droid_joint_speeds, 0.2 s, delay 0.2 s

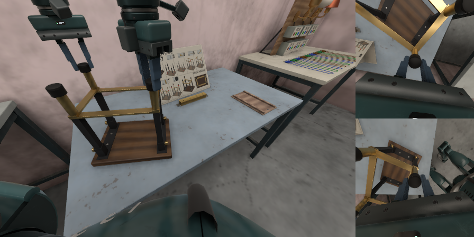R joints 136 -9 -106 66 141 -91 106, 383 115 307, 0 0 -100, -61 -79 0, 31. L joints 130 53 -106 78 110 -111 -116, 467 366 311, 0 0 -100, -63 77 0, 31. Torso joints 226. Base. Head 8 42. Camera 112 12 440, 74 10 -67, 14 -99 0

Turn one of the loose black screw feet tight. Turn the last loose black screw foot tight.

[0.00, 0.00, 0.00, -0.01, 0.00, 0.00, 0.68, 0.77, -0.03, 0.03, 0.07, 0.04, -0.04, -0.01, -0.66, 0.78, -0.002, 0.000, 0.000, 0.00, 0.00, 0.00]
